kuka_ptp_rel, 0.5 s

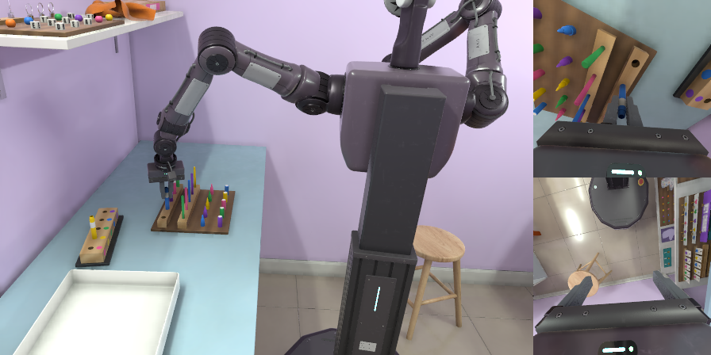R joints 144 1 -132 118 -32 33 -158, 375 -3 243, 0 0 -100, 0 100 0, 110. L joints 47 129 -111 97 -16 19 96, 82 683 91, 22 11 -97, -46 89 0, 13. Torso joints 770. Base. Camera -1087 207 730, 90 11 -42, 14 -99 5

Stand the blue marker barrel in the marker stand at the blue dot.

L: PTP_REL {A1 -1.65, A2 7.63, A3 7.92, A4 4.84, A5 -7.80, A6 -0.59, A7 10.66}
L: GRIP(9.2)
